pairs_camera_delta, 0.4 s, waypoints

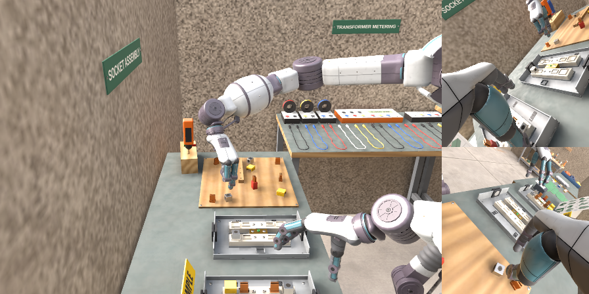R 25 121 1301, 0 91 41, 33 39 -86, 17, tips 21 32 153, 23 84 155, 9 54 93. L 212 273 900, -30 84 45, 80 47 -36, 119, tips 22 14 152, 30 -130 154, 6 -130 154. Base. Camera 1592, -1 -91 -41

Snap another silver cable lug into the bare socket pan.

R: position x=-1 y=+13 z=+23 rotation rx=+0.2 ry=-1.8 rz=-1.4 grip=+1 thumb thumb_x=+0 thumb_y=+0 thumb_z=+0 index index_x=+0 index_y=+0 index_z=+0 middle middle_x=+0 middle_y=+0 middle_z=+0 | L: position x=+0 y=+0 z=-1 index index_x=+0 index_y=+0 index_z=+0 middle middle_x=+0 middle_y=+0 middle_z=+0 | base forward=+0 left=+0 turn_left=+0.0
